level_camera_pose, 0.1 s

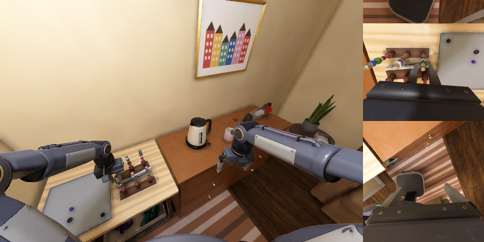R 232 504 318, 0 100 0, 100 0 5, 110. L -329 599 317, 0 100 -1, -92 0 -38, 25. Base. Camera 1567, 0 60 80, 100 0 0
R558626329500600500600500505110 L418650329500600499408500462025 B500500500

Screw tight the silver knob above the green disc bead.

L418650329500600499412500452030
